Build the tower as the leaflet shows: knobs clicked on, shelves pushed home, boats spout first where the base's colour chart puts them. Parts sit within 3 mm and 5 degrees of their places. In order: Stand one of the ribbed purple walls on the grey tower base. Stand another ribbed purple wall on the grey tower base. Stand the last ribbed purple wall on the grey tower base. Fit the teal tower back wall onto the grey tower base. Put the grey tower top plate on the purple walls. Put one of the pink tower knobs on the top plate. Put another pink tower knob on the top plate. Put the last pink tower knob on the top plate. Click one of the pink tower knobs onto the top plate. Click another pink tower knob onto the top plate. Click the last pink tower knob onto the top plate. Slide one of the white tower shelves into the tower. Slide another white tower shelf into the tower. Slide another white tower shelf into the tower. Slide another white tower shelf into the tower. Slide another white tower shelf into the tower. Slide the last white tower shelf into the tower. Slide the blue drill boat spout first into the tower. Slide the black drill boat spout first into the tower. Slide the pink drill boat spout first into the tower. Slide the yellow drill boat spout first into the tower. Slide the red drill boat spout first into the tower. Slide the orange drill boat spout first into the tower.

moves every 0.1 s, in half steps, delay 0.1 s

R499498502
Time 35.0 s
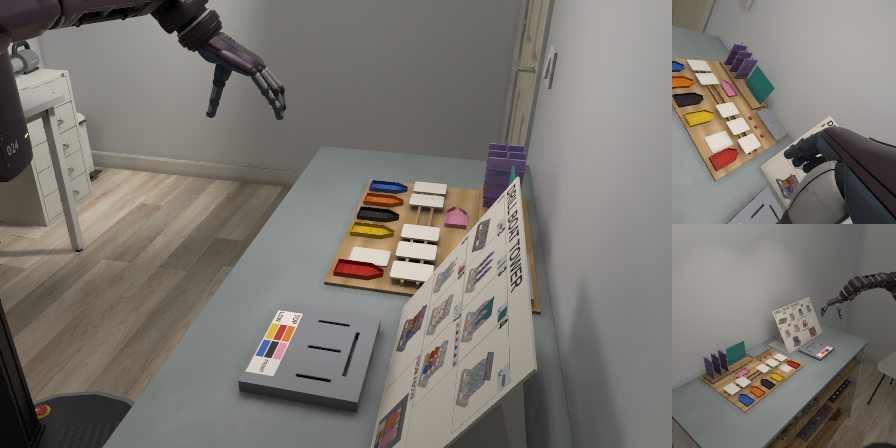C528 R467567462500600500599500510081t513490603i518589604m503590605r489590602l476588586e403526405

hold
Ri501500500r500491501l500498501
Rm501500500r500464495l502480506
R498500503i502500500m502500500r502447472l505455497
Rr502458456l506449473
Rr502482464l503469461
Rl502491469
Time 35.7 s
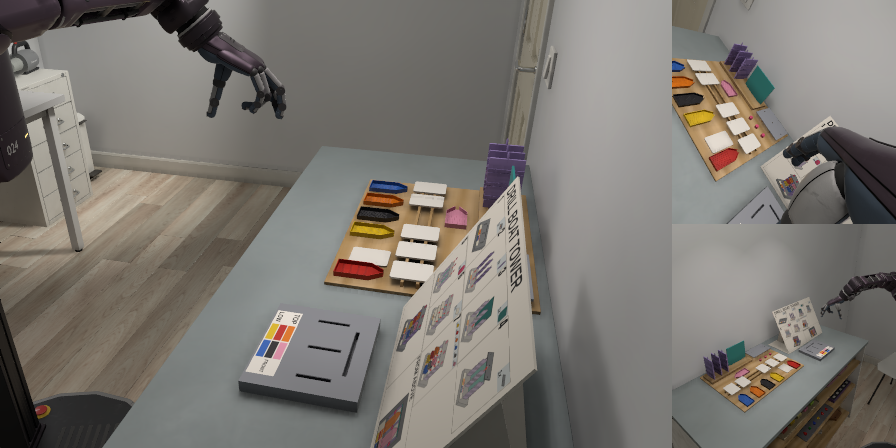C528 R467567462500600500599500510081t513490603i520589604m505590605r491536576l481541582e403526405

Rl500500489
Rr500500496l500501496
Rr500500498l500500498 B502502501
Rr500500498 B506506502
Rl501500499 B512512504
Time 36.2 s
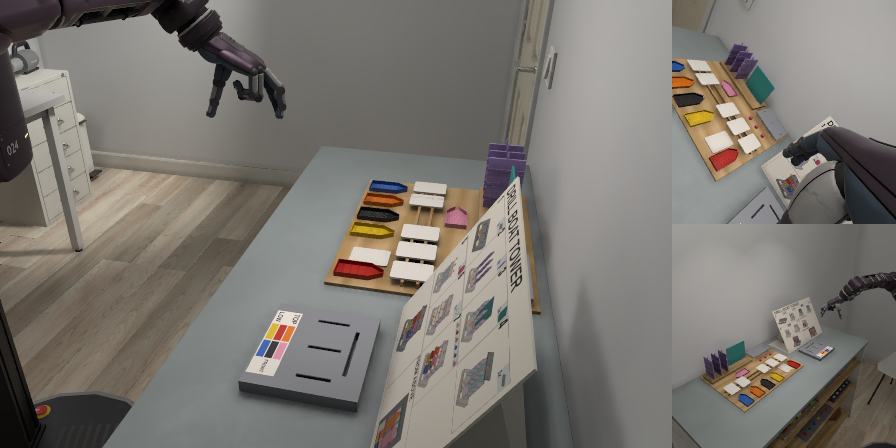C528 R467567463500600500599500510081t513489603i520589604m505590605r491533557l482533551e403526405

B519518506
B525524508
B531530510
B535535511
B539539513
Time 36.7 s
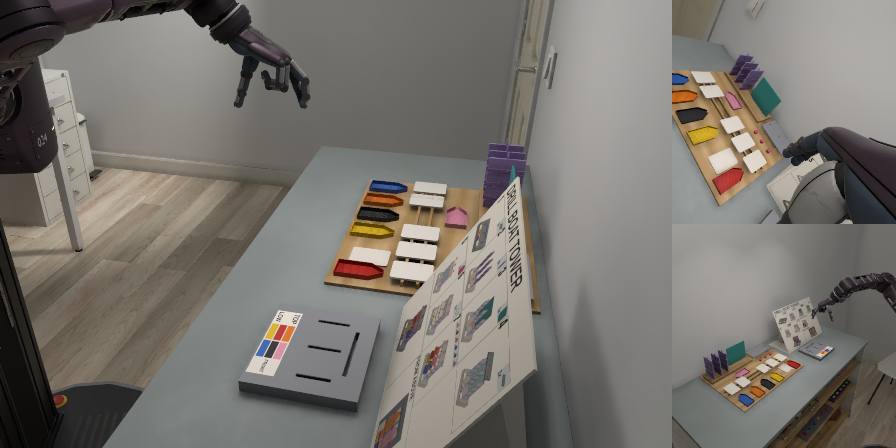C528 R477567478500600500599500513081t513489603i520589604m505590605r492533556l482533550e415526419

B543543514
R499500502 B546546515
B548548516
B550550517
B551550517
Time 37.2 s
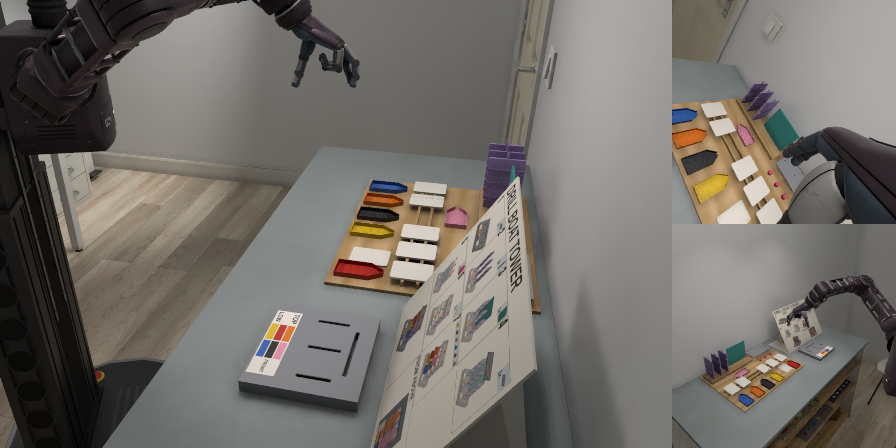C528 R498567511500600500598500518081t513489603i520589604m505590605r492533556l482533550e439526449

B550550516
B550550516
B548548516
B545545515
B542542514
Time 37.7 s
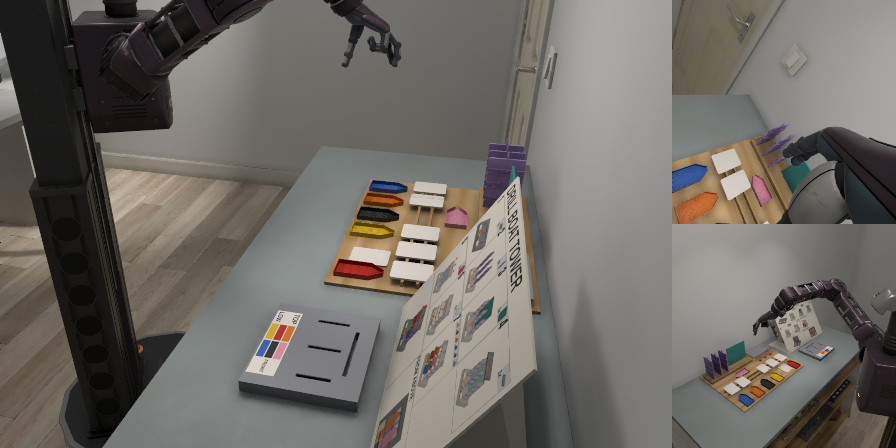C528 R520567551500600500597500524081t513489603i520589604m505590605r492533556l482533550e464526485

B539538512
B534533511
B529529510
B523523508
B517517506
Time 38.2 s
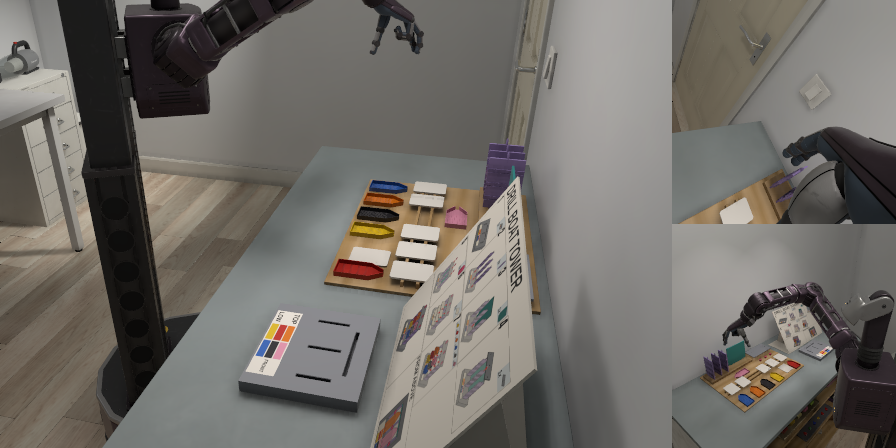C528 R534567581500600500596500528081t513489603i520589604m505590605r492533556l482533550e481526512

B511511503
hold
hold
hold
R497502501 B500500500
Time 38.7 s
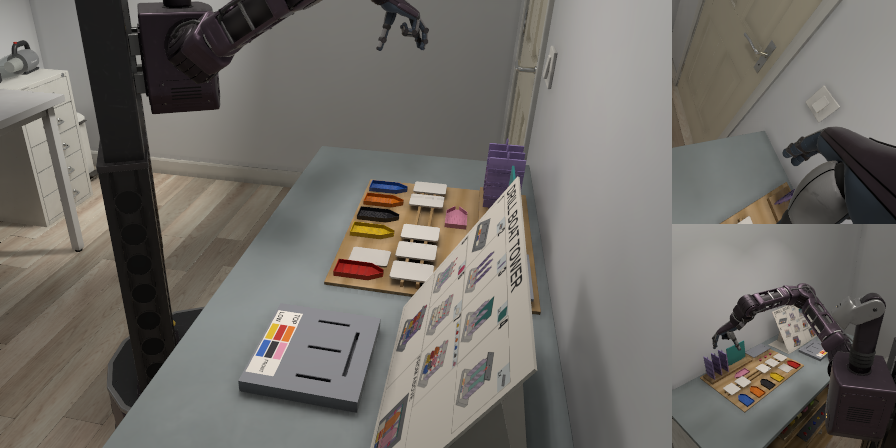C528 R537567589500600500596500530081t513489603i520589604m505590605r492533556l482533550e486526520

R499516506e502516501
R499534506e500532500
R499546502e501546498
R498550499e501548498
R497548501e501546498
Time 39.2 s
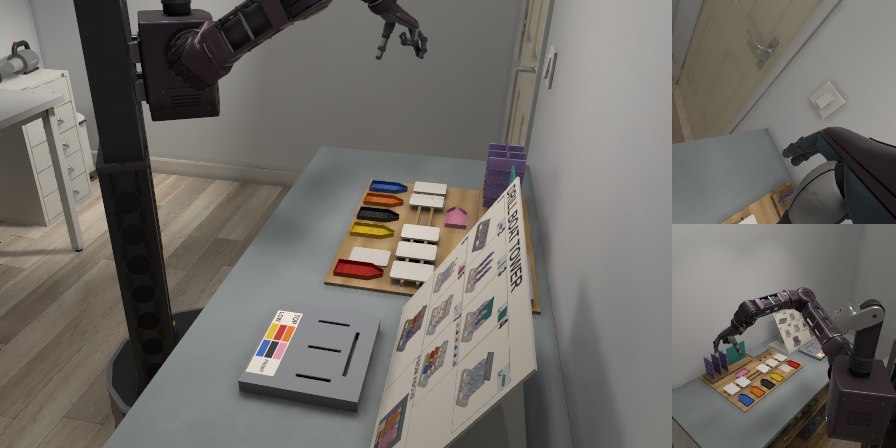C528 R537574589500600500596500530081t513489603i520589604m505590605r492533556l482533550e486532520

R498540503e498542499
R498524503e497536501
hold
R497500501
hold
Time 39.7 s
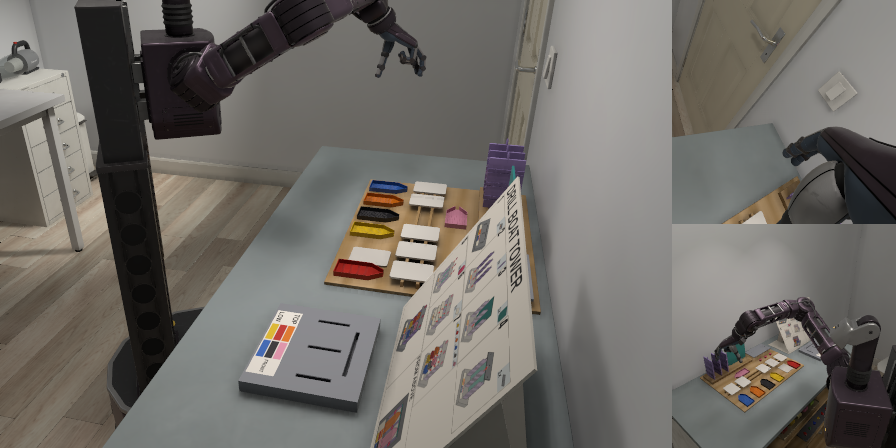C528 R537582589500600500596500529081t513489603i520589604m505590605r492533556l482533550e486542520

hold
hold
hold
R494502506503500502500
R488506516511500509500
R481508528518500516500
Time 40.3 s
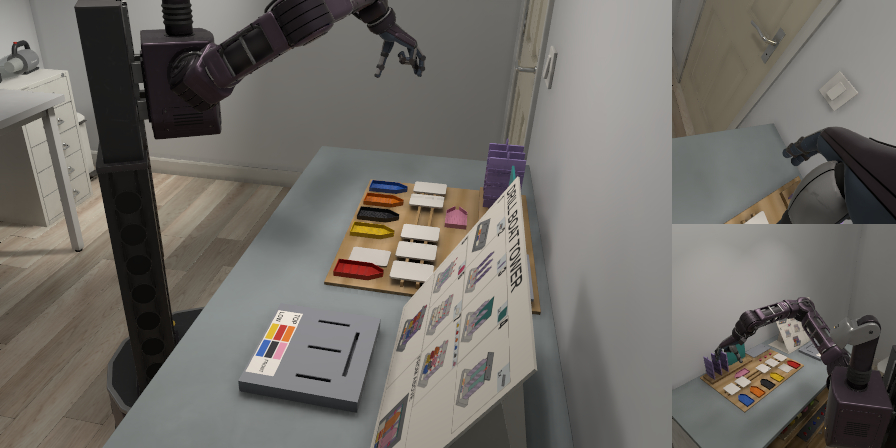C528 R537583589498600502596501530081t513489603i520589604m505590605r492533556l482533550e486542520

R473510537529500522500
R465510546538502530500
R457502556547502538500
R451492561555504548500
R449480565562508556500
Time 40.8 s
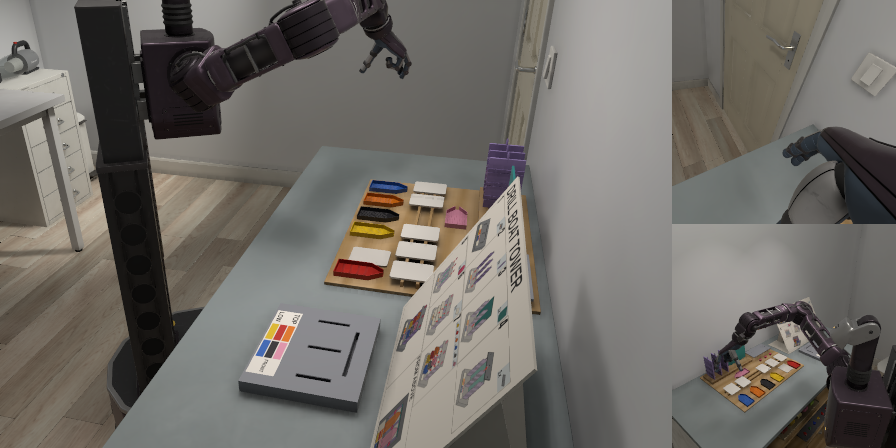C528 R527584601473591533594516531081t513489603i520589604m505590605r492533556l482533550e488547518

R453462562569514563500e509540485
R461442556572518570500e507544481
R474424543578522580500e506550478
R493410526579524586500
R518400504579528593500
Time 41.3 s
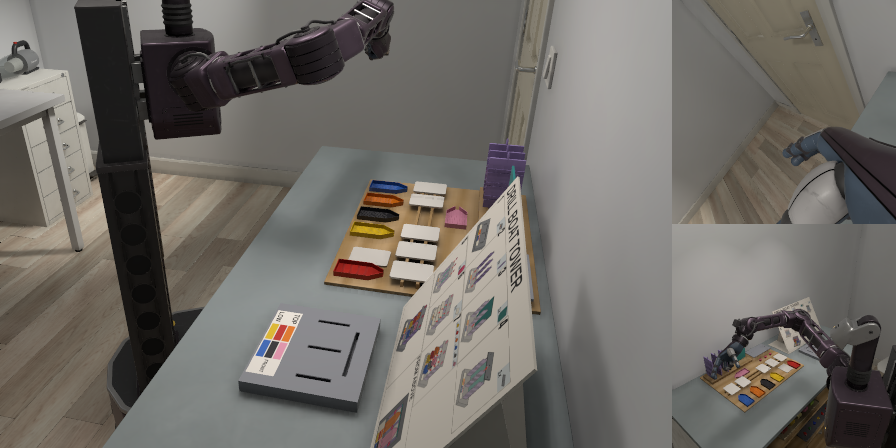C528 R517569616444525579577550539081t513489603i520589604m505590605r492533556l482533550e491558515

R544396482581532601500
R571404457579536604500
R599418434579538609500e487548471
R620440414578540611500e487538476
R639468399574542613500
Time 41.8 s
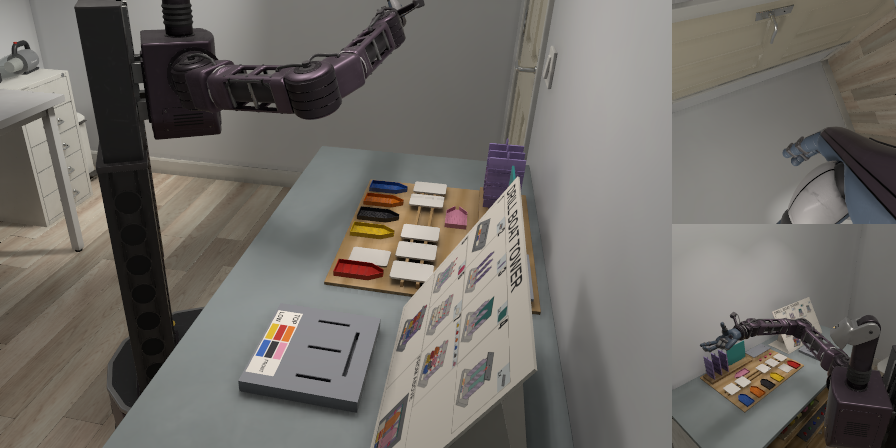C528 R536542607493432573535567565081t513489603i520589604m505590605r492533556l482533550e490571509

R647500390570542615500
R646534388568544619500
R631564393564544618500e498514496
R607590401559544615500
R581608413552540614500
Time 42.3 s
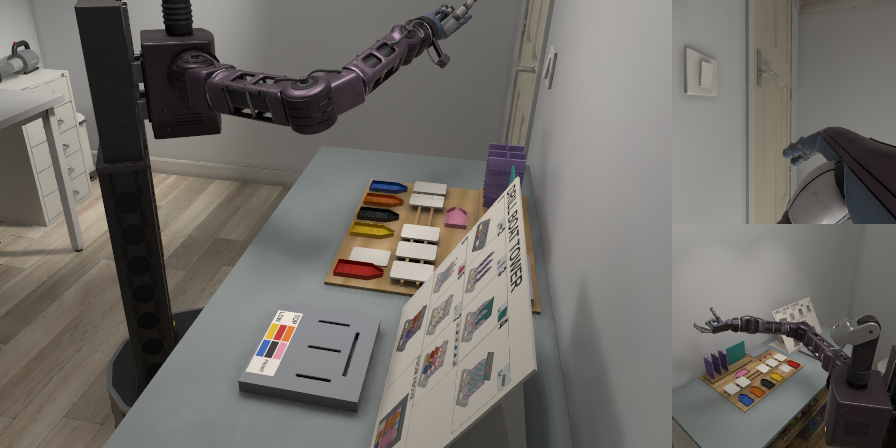C528 R575549577584448515507539592081t513489603i520589604m505590605r492533556l482533550e489577506

R550616430548536606500
R520614449544532601500
R496606465538528596500
R479592478533522588500
R465576488528518578500
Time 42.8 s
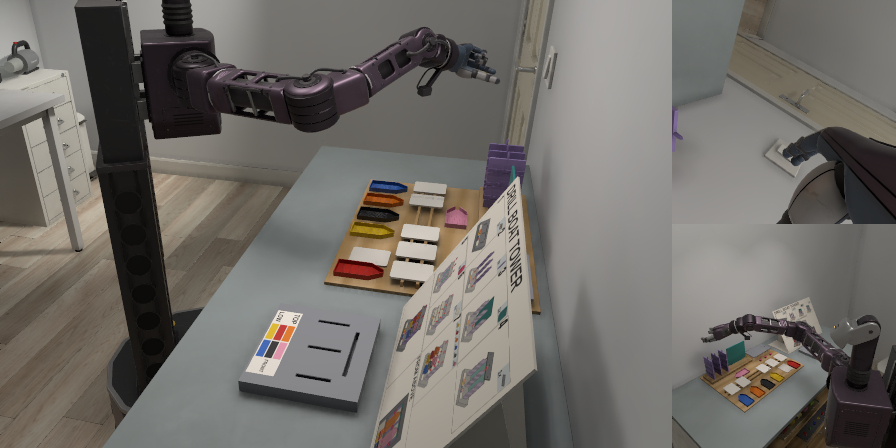C528 R584581561591537484514510599081t513489603i520589604m505590605r492533556l482533550e490577507

R457560497524514568500
R457546502519510556500
R460534504516506547500
R466522505512504538500
R476512504508504526500
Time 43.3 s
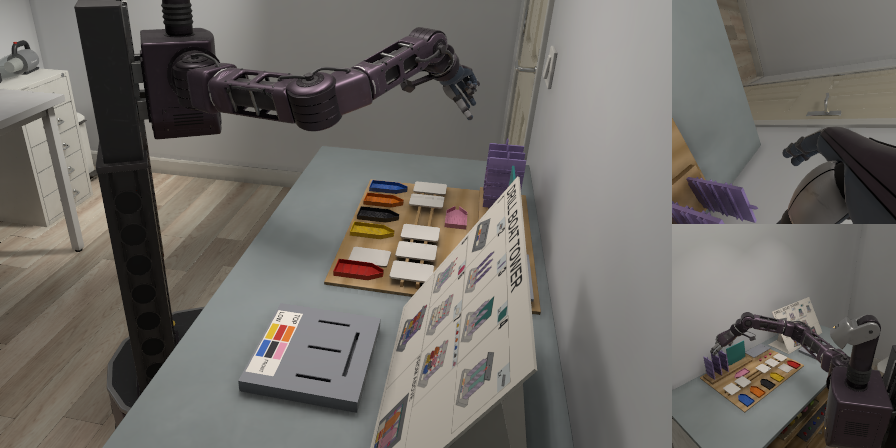C528 R573596560557581487521501598081t513489603i520589604m505590605r492533556l482533550e491577509

R486506503503502514500
R492502502
hold
R497498501500500500500
hold
R501500498t500505501i500493501m500494500
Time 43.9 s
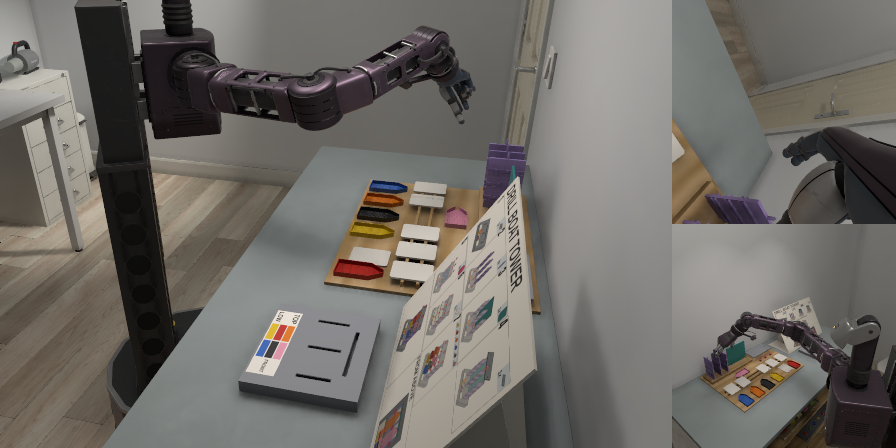C528 R570597561549587489522500598081t513489603i520589604m505590605r492533556l482533550e492576509

R518510483t500512501i500485501m500488500
R535522465t500513501m500488500
R543526456t500512500i500489500m500488500
R540526457t500512500i500489500m500488500
R540530457501500498500t500512500i500488500m500488500
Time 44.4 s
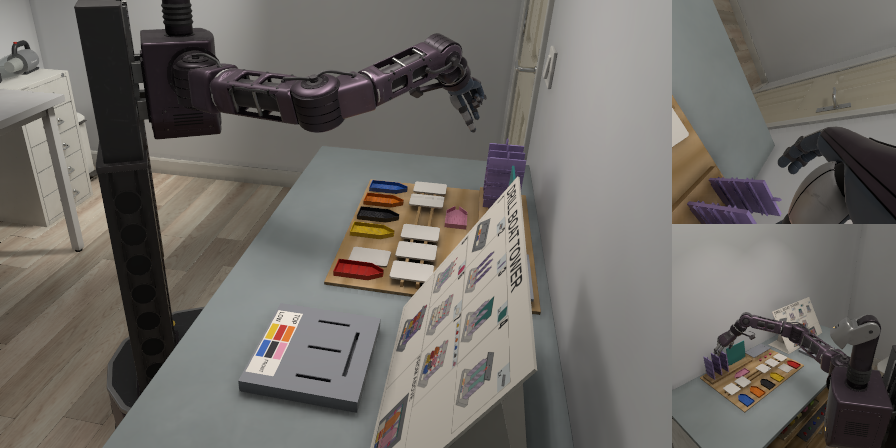C528 R576601554548587489522500598059t513503605i520573605m505576605r492533556l482533550e493578511

R540534457t500512500i500488500m500488500
R538532460t500511500i500489500m500488500
R531528468500500500500t500510500i500494500m500495500
R518516483t500503500i500496500m500495500
Rt500503500m500497500
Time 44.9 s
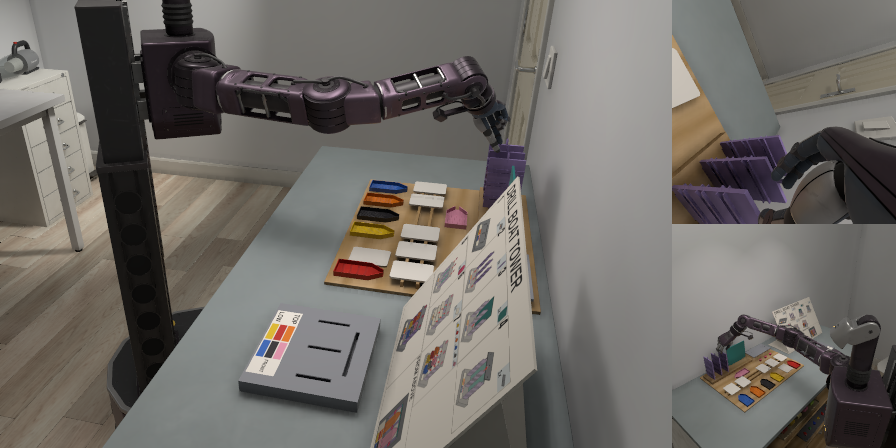C528 R587610544549587490522499598024t513521605i520556606m505558605r492533556l482533550e498581519

Rt501509497i499494498m500494498r500501498
Rt500501500i500499500m500499500r500500499
R497498501t500499500i500502500
Rm500501501
R496498502
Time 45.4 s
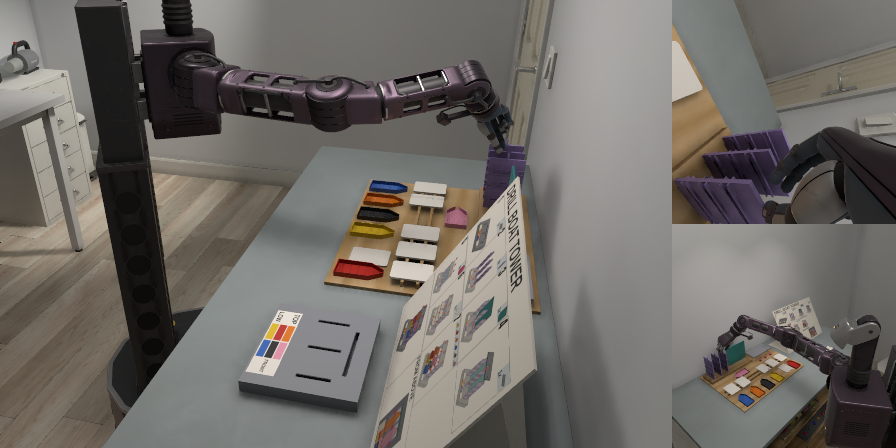C528 R588611543549587490522499598016t513525604i520553605m505554605r492533555l482533550e499581521

R495496504
hold
hold
hold
R500516500
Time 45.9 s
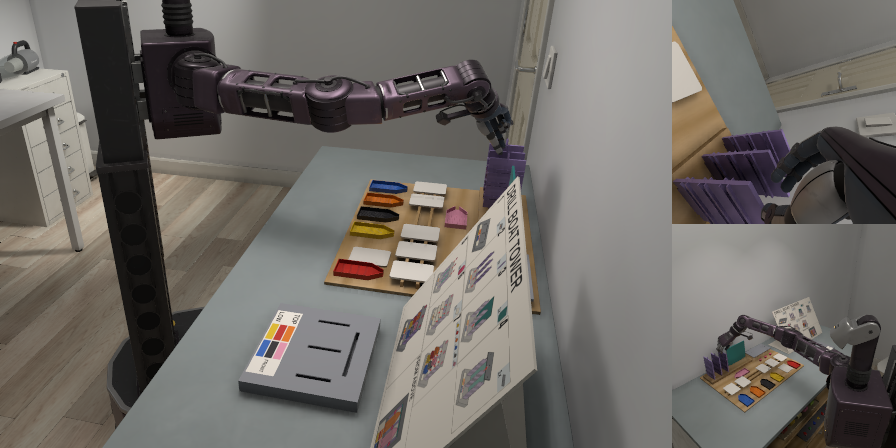C528 R588610543549587490522499598018t513524604i520555605m505555605r492533555l482533550e498581520

R504536498
R504542498
R503534499
R500518500
hold
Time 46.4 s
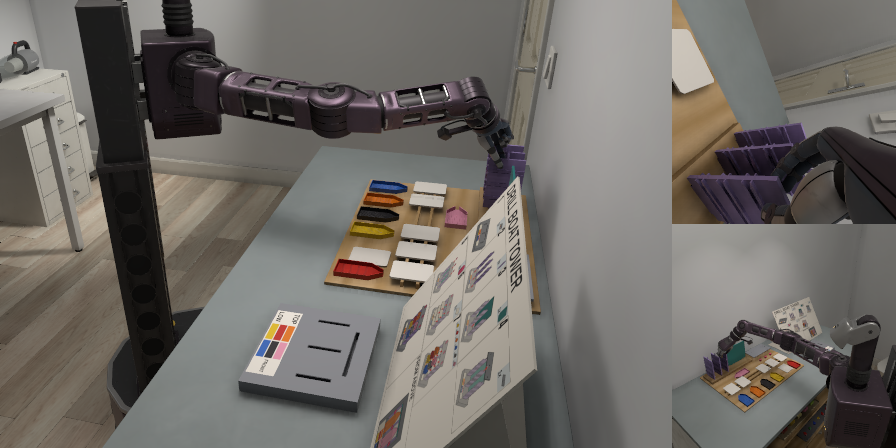C528 R589619543549587490522499598018t513524604i520555605m505555605r492533555l482533550e499584522

hold
Rt500504500i500496500m500495500
hold
Rt500504500i500495500m500494500
Rt500504500i500495500m500494500
Ri500495500m500494499
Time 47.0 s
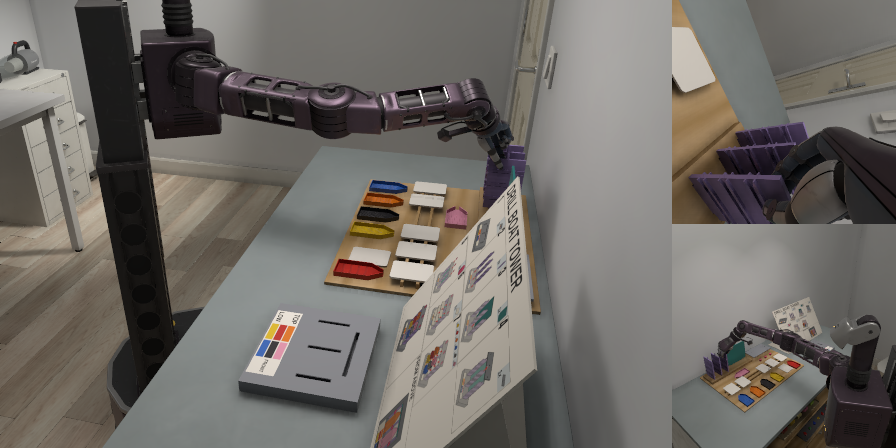C528 R589619542549587490522499598009t513528604i520550605m505549606r492533555l482533550e499585522

Rt500504500i500495500m500494499
Rt500504500i500495500m500496500
Rt500501500m500499500
Rt500505498i499499499m500498498
Rt501510496i499497498m499496497r500500498l500500498
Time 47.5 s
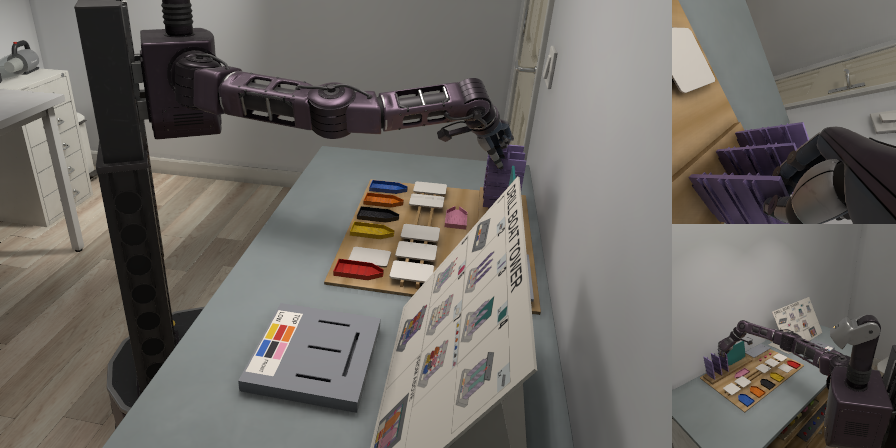C528 R589619543549587490522499598003t513529605i520545606m505544606r492533555l482533550e499585522

Rt501512496m499495497
Ri499495498m499494497r500500497l501500498
Rl501500498
Rr500500498
Rr500500498l500500498
hold
Rr500500498l500500498
R496494502
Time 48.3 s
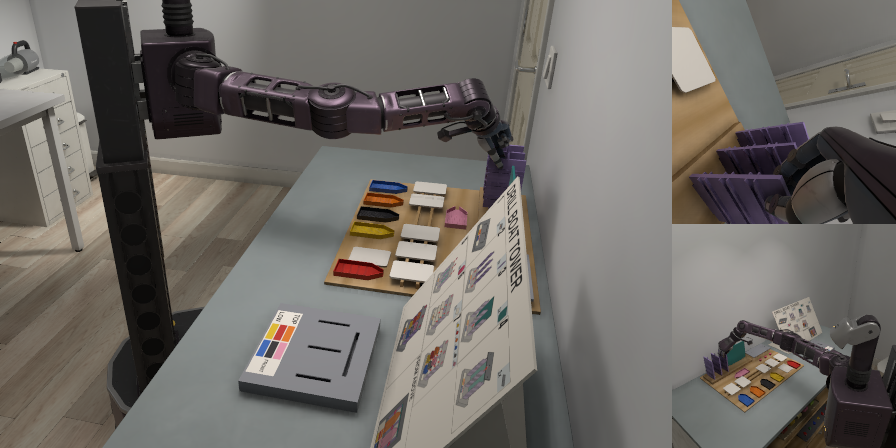C528 R589619542549587490522499598001t513531604i520545605m504544605r492533551l482533545e499585522

R496476502
R493458503r500501498l500501499
R477450514e485478467
R456458527
R434468539501500498500
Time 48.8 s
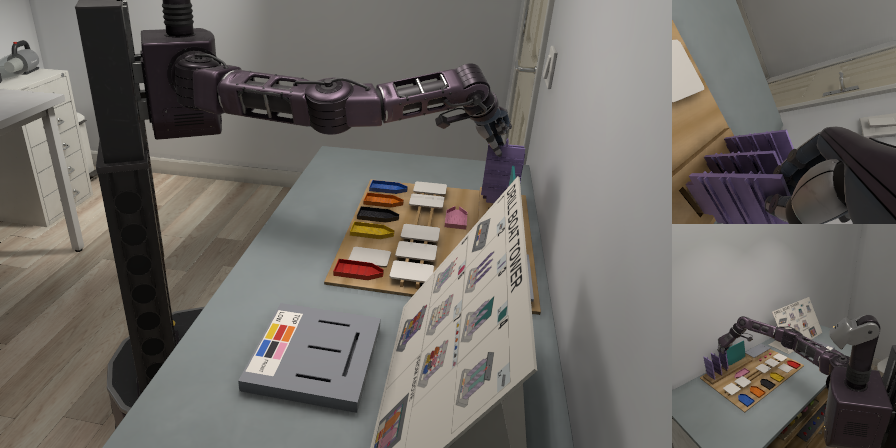C528 R586611544549587490522499598001t513531604i520545605m504544605r492534548l482534544e498582520

R424478547
R432490545
R446494542503500499500
R448498543
R439500550
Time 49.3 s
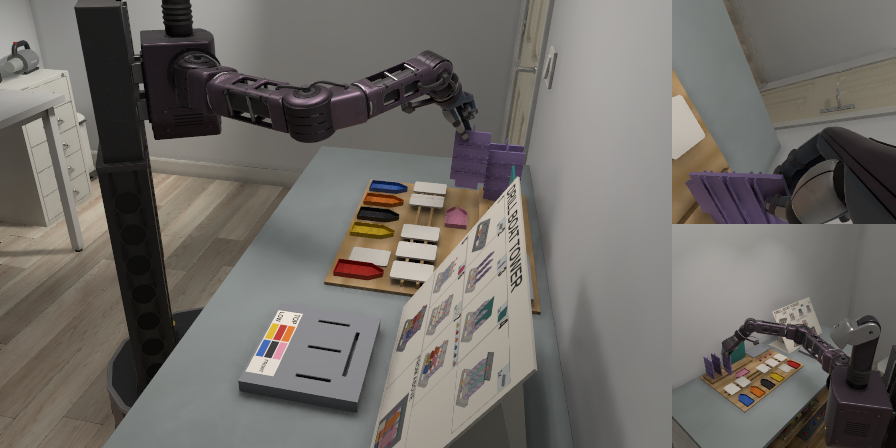C528 R571607555550586491522498597001t513531604i520545605m504544605r492534548l482534544e489581506

R427500558501498498500
R423500565
R435502556
R454502540503500499500
R476502520
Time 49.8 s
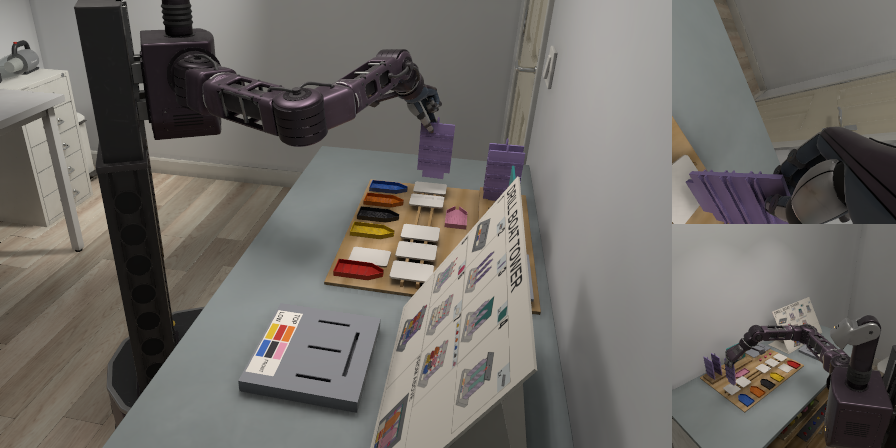C528 R554608569551586491522497598001t513531604i520545605m504544605r492534548l482534544e485581501

hold
hold
hold
Rt500510496r500501499l500501499
hold
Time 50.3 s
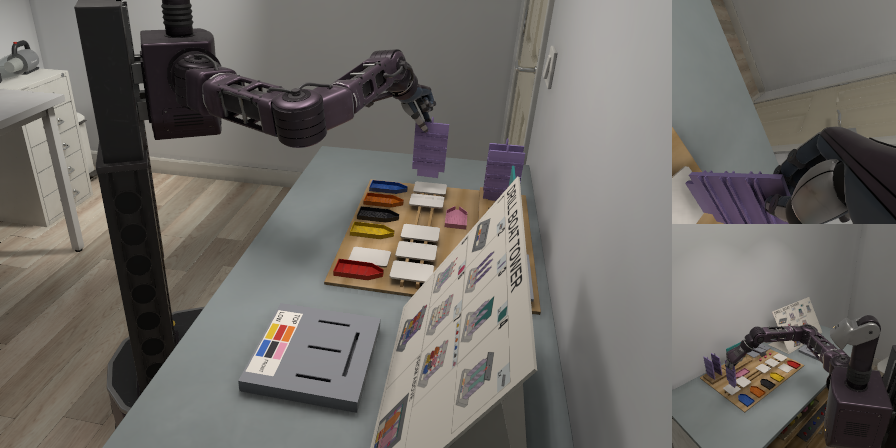C528 R552608570551586492522496598001t513531604i520545605m504544605r492534548l482534544e485582501

B499498500
B496493500
R497498501t500510497m500494497r499501500 B491487500
B487481500
B484476500
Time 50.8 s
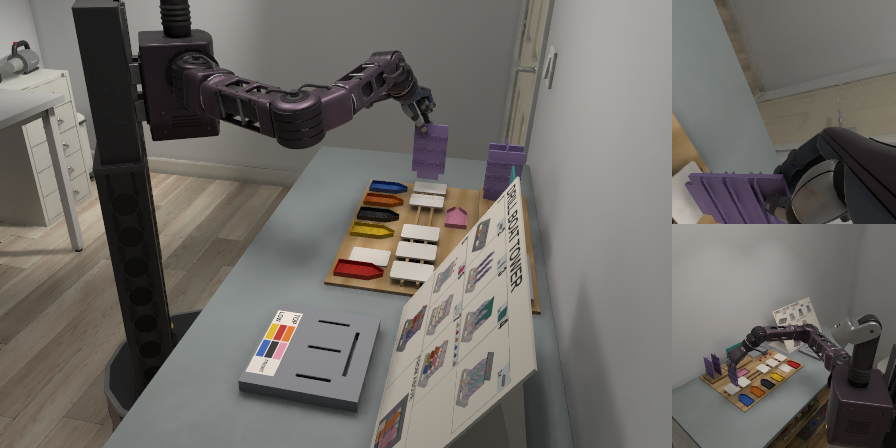C528 R551608566551586492522496598001t513531604i520545605m505544605r492535547l482535543e484582498

B482471500
B478467500
B475462500
B472458500
B470454500
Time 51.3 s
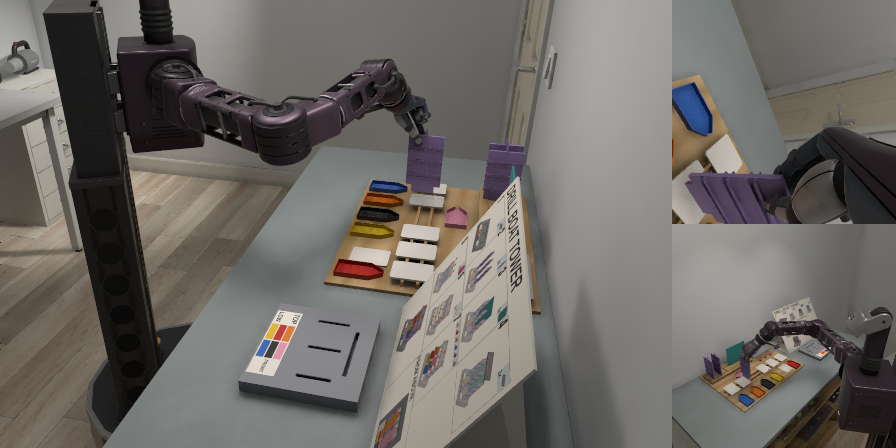C528 R545608547551586492521496598001t513531604i520545605m505544605r491536547l482535543e478582479

B467450499
B465447499
B464445500
B462442500
B461441500
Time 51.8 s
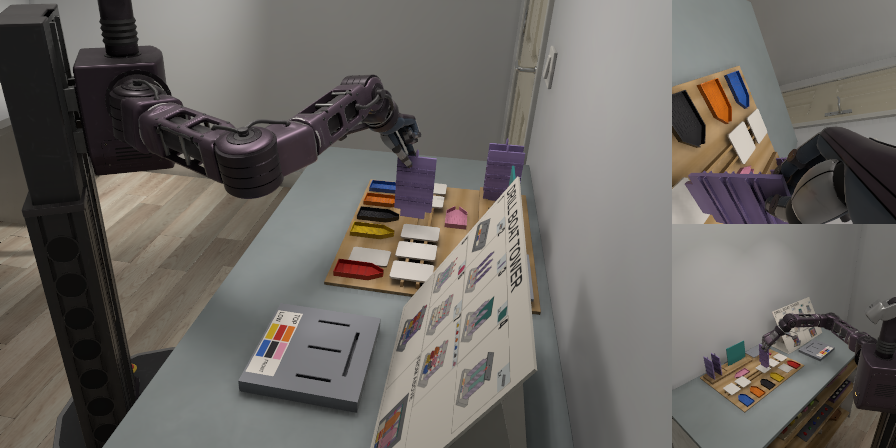C528 R536608514551586492522496598001t513531604i520545605m505544605r491536547l482535543e469582448

B460439500
B460438500
B459437499
B459438499
B460439500
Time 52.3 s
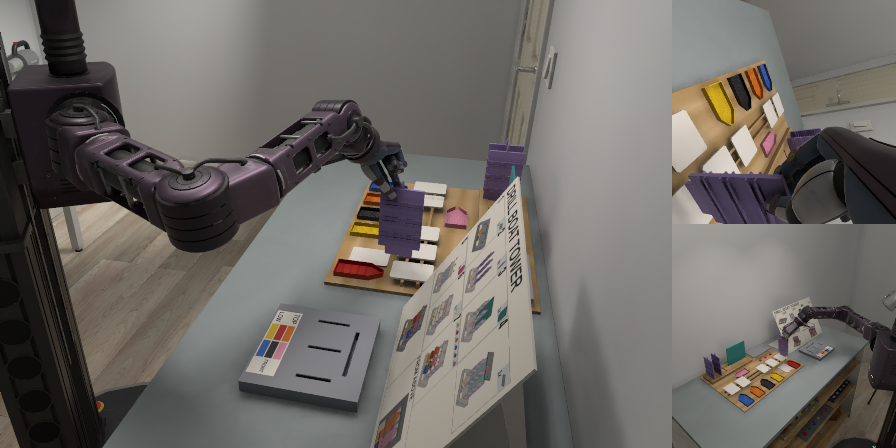C528 R525608476551586492522496598001t513531604i520545605m505544605r491536547l482535543e458582410

B460440500
B461441500
B463443500
B464445500
B466448500
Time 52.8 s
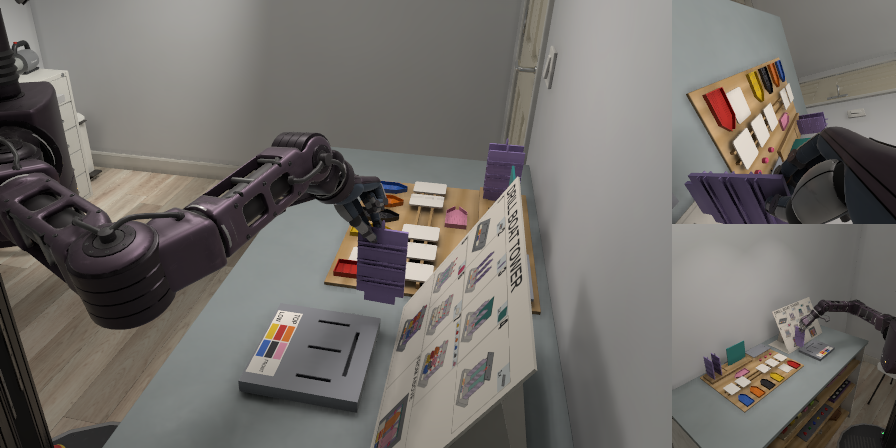C528 R514608440551586492522496598001t513531604i520545605m505544605r491536547l482535543e448582374

B468451500
B471456499
B473459500
B476463500
B479468500
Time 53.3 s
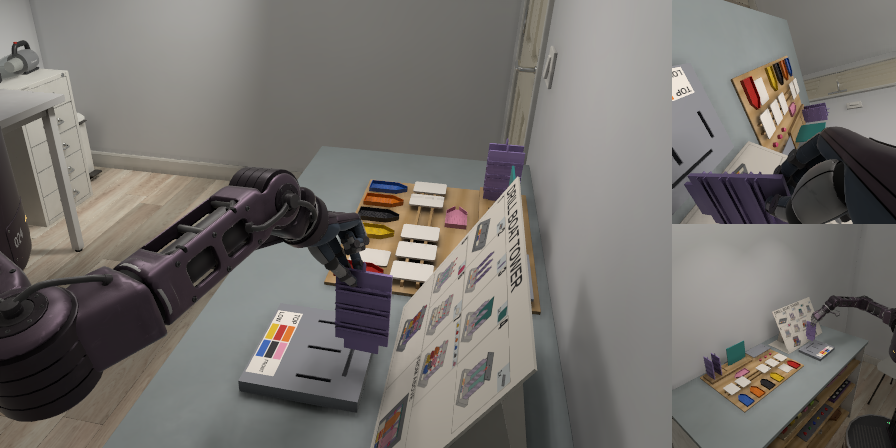C528 R505608412551586492522496598001t513531604i520545605m505544605r491536547l482535543e439582345

B481473500
B485478500
B489483500
B493488500
B496494500
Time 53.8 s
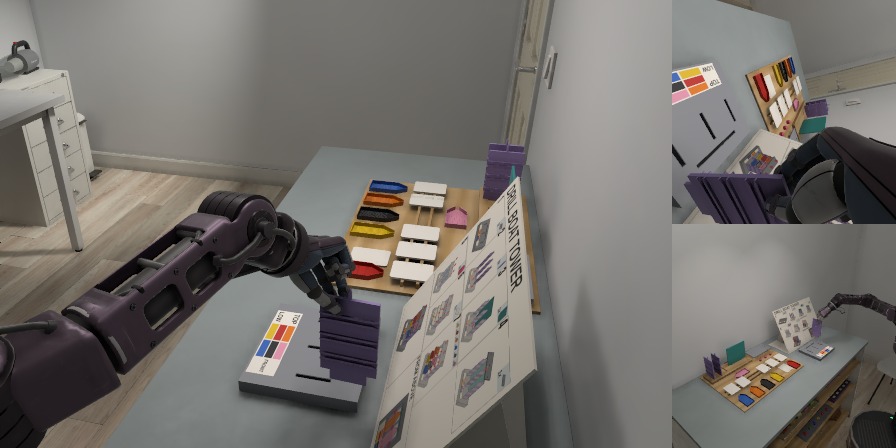C528 R501608397551586492522496597001t513531604i520545605m505544605r491536547l482535543e434582329

hold
hold
hold
hold
hold
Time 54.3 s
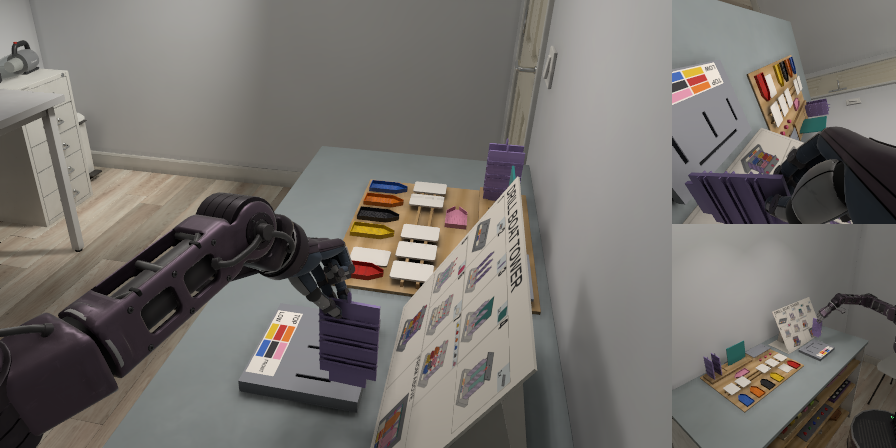C528 R501608397551586492522496598001t513531604i520545605m505544605r491536547l482535543e434582327

hold
hold
R480504518
R462508535
R456510541501500498500
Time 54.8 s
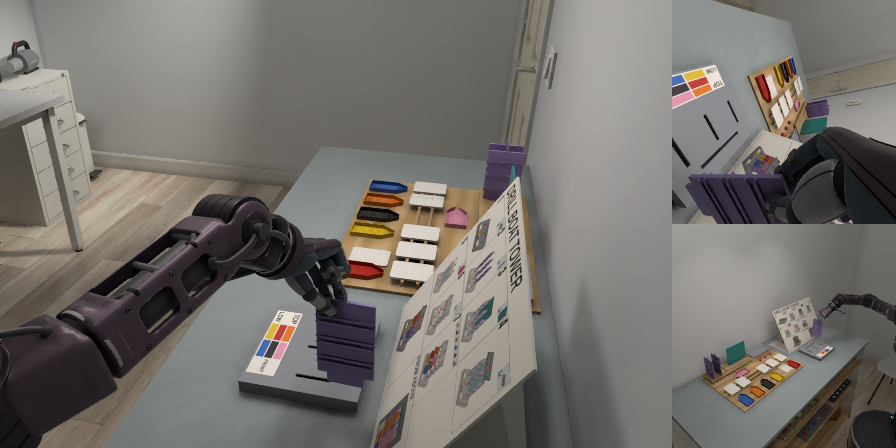C528 R499609398551586492522496597001t513531604i520545605m505544605r491536547l482535543e434582327

R461512537501498498500
R466514533
R468516530
R479510520
R490504508
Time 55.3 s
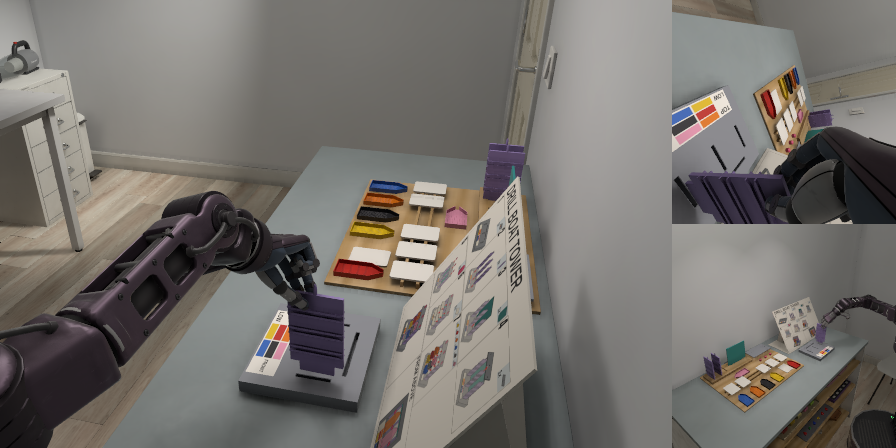C528 R490613407552585493521495598001t513531604i520545605m505544605r491536547l482535543e435583328

hold
hold
hold
R500502504497494501500
R499504506495490501500
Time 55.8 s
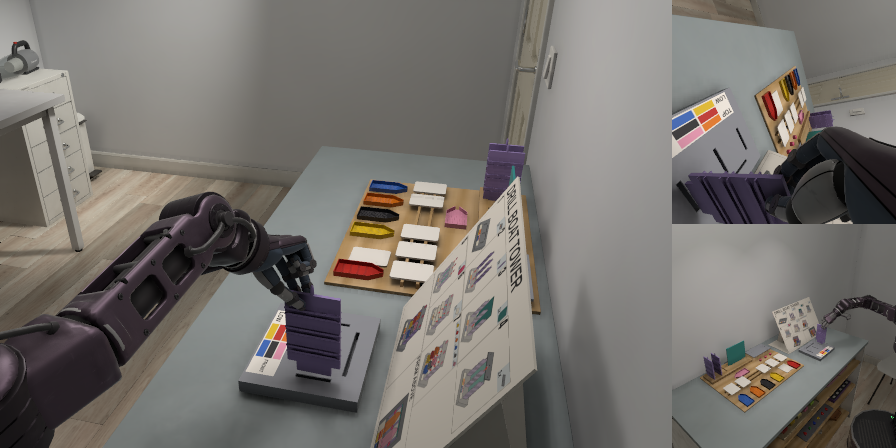C528 R489613407552585493521495598001t512531604i520545605m505544605r491536547l482535543e435584328

R497508505
R498510503497498501500
R499512502
R499512502
R497512501
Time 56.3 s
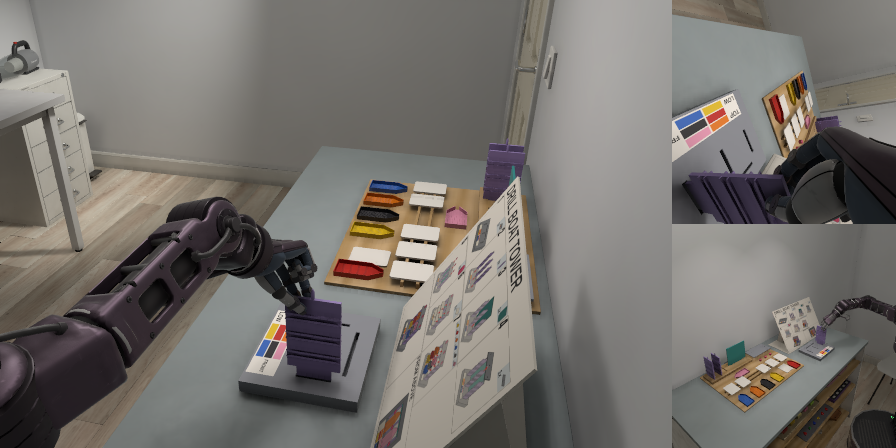C528 R489616408551586493517498599001t512531604i520545605m505544605r491536547l482535543e435584329

R497510501
R497510501
R498510503
R498510503
hold
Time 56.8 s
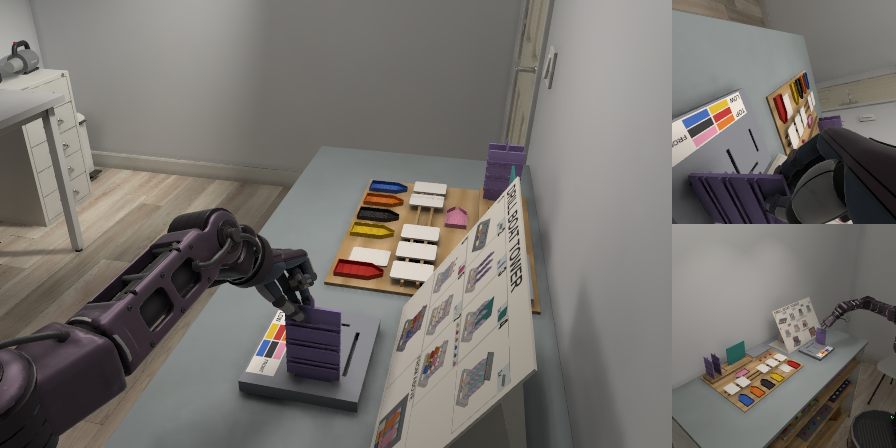C528 R489619408551586493517498599001t512531604i520545605m505544605r491536547l482535543e435585329

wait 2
Rt500507498i499497499m500496498
Rt500502500i500499500m500499500
Rt500498500i500502500m500502500
Rt500497500i500504500m500504500
Rt500494500i500507500m500508500r500500501l500500501
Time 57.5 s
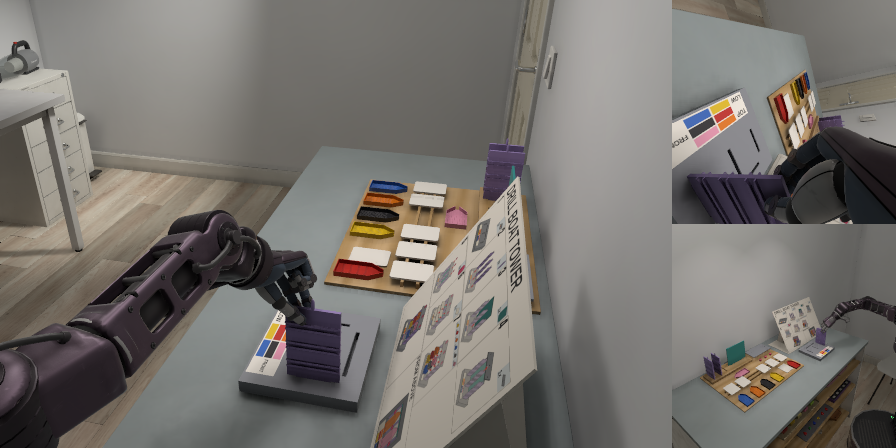C528 R489619408551586493517498599004t513529604i520546605m505546605r491536547l482535543e435586329

Rt500495500i500507500m500507500r500500503l500500502
Rt500498500r500499503l501498503
Rr500499505l501498504
R497492501l500499502
R498468499r500499504l500500501
